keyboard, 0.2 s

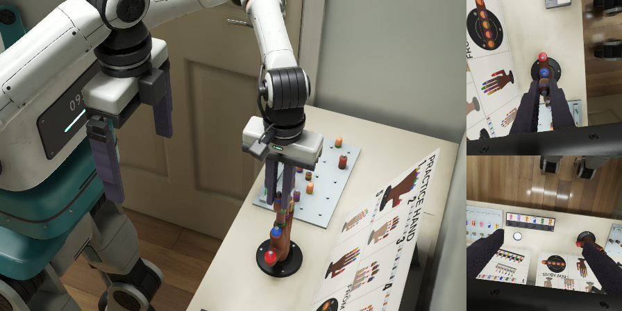R -134 617 617, 0 100 0, 40 0 92, 128. L 79 864 760, 0 100 0, -92 0 38, 16. Base. Camera 1094, 0 70 71, 100 1 0

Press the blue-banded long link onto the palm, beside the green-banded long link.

L> f11 x16
